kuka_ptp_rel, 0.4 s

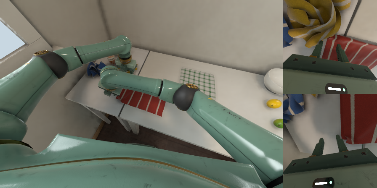R joints 70 -17 -84 71 72 -86 122, 428 230 42, 20 33 -92, -15 -92 -36, 40. L joints 82 26 -83 75 108 -103 71, 566 155 44, -4 1 -100, -19 -98 0, 44. Torso joints 260. Base. Head 8 60. Camera 165 10 523, 50 7 -87, 14 -99 0

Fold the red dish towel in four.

R: PTP_REL {A1 4.48, A2 -0.02, A3 -0.90, A4 1.91, A5 8.58, A6 -9.76, A7 6.25}
